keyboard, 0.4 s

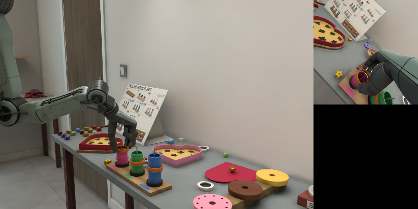R -143 366 1121, 0 100 -1, 65 1 76, 51, tips 19 20 149, 31 91 150, 8 90 150, -13 51 68. Base. Camera 1262, 0 17 98, 100 1 0

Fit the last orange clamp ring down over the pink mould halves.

> f5 x15 thumb 1 -3 0 index 1 1 1 middle 0 1 0 ring 0 1 0
